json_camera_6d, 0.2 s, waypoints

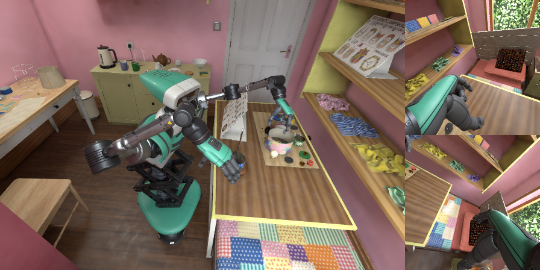R 49 111 616, -3 77 64, 93 25 -25, 96, tips 15 -12 123, 21 106 124, 4 106 125, -13 107 122, -28 104 102. L 360 -36 925, -29 87 40, -71 -47 52, 44, tips 15 -6 124, 15 -87 125, 6 -44 74, -10 -40 66, -22 -39 59. Base. Camera 1705, 3 -77 -64
{"right": {"position": [0.049, 0.111, 0.616], "rotation": [0.355, -0.590, 0.725, 0.934, 0.251, -0.253], "gripper": 0.096, "thumb": [0.015, -0.012, 0.123], "index": [0.021, 0.106, 0.124], "middle": [0.004, 0.106, 0.125], "ring": [-0.013, 0.107, 0.122], "little": [-0.028, 0.104, 0.102]}, "left": {"position": [0.360, -0.036, 0.925], "rotation": [-0.642, 0.129, -0.756, -0.710, -0.473, 0.522], "gripper": 0.044, "thumb": [0.015, -0.006, 0.124], "index": [0.015, -0.087, 0.125], "middle": [0.006, -0.044, 0.074], "ring": [-0.010, -0.040, 0.066], "little": [-0.022, -0.039, 0.059]}, "base": [0.000, 0.000, 0.000]}

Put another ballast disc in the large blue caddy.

{"right": {"position": [0.049, 0.110, 0.616], "rotation": [0.355, -0.591, 0.725, 0.934, 0.251, -0.253], "gripper": 0.096, "thumb": [0.015, -0.012, 0.123], "index": [0.021, 0.106, 0.124], "middle": [0.004, 0.106, 0.125], "ring": [-0.013, 0.107, 0.122], "little": [-0.028, 0.104, 0.102]}, "left": {"position": [0.360, -0.036, 0.926], "rotation": [-0.641, 0.130, -0.756, -0.710, -0.472, 0.522], "gripper": 0.044, "thumb": [0.014, -0.006, 0.124], "index": [0.015, -0.087, 0.125], "middle": [0.006, -0.044, 0.074], "ring": [-0.010, -0.040, 0.065], "little": [-0.021, -0.039, 0.060]}, "base": [0.006, -0.004, 0.014]}
